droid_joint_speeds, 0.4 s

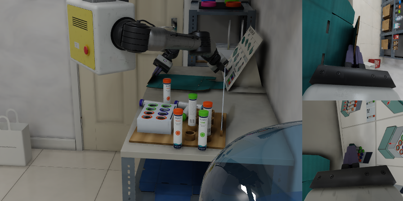R joints 79 -6 -111 42 46 -41 10, 755 61 914, 75 8 -65, 63 -37 68, 0. L joints 74 42 -100 83 121 -100 -87, 429 252 893, -76 -16 -62, -56 64 53, 3. Torso joints 360. Base. Camera -741 -1607 1528, 49 80 -34, 85 -52 0

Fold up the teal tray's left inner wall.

[0.00, 0.00, 0.00, 0.00, 0.00, 0.00, 0.00, 0.95, 0.00, 0.00, 0.00, 0.01, -0.01, 0.01, 0.01, 1.00, 0.000, 0.000, 0.000, 0.000]
